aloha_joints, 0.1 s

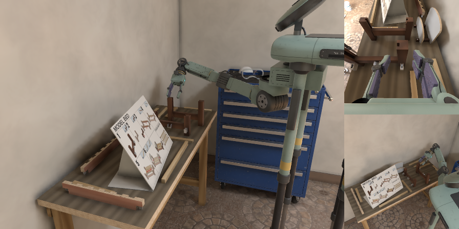R joints 35 90 -68 27 -61 112 -97, 849 -94 163, -14 74 -66, 98 20 1, 54. Torso joints 619. Base. Camera -53 1269 660, 52 -77 -36, -83 -55 -2
[0.611, 1.577, -1.180, 0.467, -1.059, 1.963, -1.688, 0.45, 0.619, 0.000, 0.000, 0.000]

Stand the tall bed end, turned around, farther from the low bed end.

[0.616, 1.574, -1.180, 0.478, -1.059, 1.958, -1.683, 0.45, 0.619, 0.000, 0.000, 0.000]
